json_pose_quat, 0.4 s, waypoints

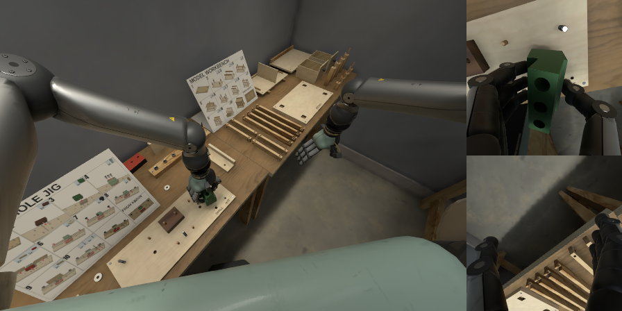R 518 -433 121, 0 0 -100, 0 100 0, 126, tips 0 -75 145, 23 74 147, 0 74 147, -23 74 147. L 437 43 98, 0 0 -100, 38 -93 0, 38, tips 0 29 144, 23 -27 146, 0 -27 147, -23 -27 147. Base. Head -9 53. Camera 129 -14 734, 59 -9 -80, -16 -99 0
{"right": {"position": [0.518, -0.433, 0.121], "rotation": [0.000, -0.001, 1.000, 0.000], "gripper": 0.126, "thumb": [0.000, -0.075, 0.145], "index": [0.023, 0.074, 0.147], "middle": [0.000, 0.074, 0.147], "ring": [-0.023, 0.074, 0.147]}, "left": {"position": [0.437, 0.043, 0.098], "rotation": [0.000, 0.981, 0.192, -0.001], "gripper": 0.038, "thumb": [0.000, 0.029, 0.144], "index": [0.023, -0.027, 0.146], "middle": [0.000, -0.027, 0.147], "ring": [-0.023, -0.027, 0.147]}, "base": [0.000, 0.000, 0.000], "head": [-0.157, 0.931]}

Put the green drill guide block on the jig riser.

{"right": {"position": [0.519, -0.432, 0.121], "rotation": [0.001, -0.001, 1.000, 0.000]}, "left": {"position": [0.413, 0.094, 0.107], "rotation": [0.001, 1.000, -0.024, -0.001], "gripper": 0.024, "thumb": [0.000, 0.008, 0.137], "index": [0.023, -0.015, 0.144], "middle": [0.000, -0.015, 0.144], "ring": [-0.023, -0.015, 0.144]}}
